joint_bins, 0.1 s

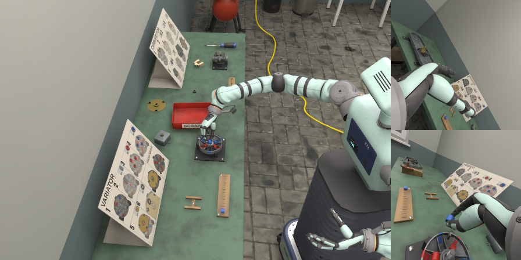R joints 56 60 -38 72 125 -56 -3, 631 -265 119, 3 47 -88, 87 42 26, 4, tips 13 27 105, 14 48 105, 6 37 54. L joints -2 53 40 143 81 -57 136, 408 315 347, 57 -81 15, -81 -53 26, 81, tips 13 10 103, 18 -89 104, 3 -89 105. Torso joints 240. Base. Camera 824 762 1290, -9 -68 -73, -99 16 -3

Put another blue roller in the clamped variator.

129 126 132 115 134 114 109 0 128 128 128 128 128 128 128 128 128 128 128 128 128 128 128 128 255 128 128 128 128 128 128 128 128 128 128 128 128 128
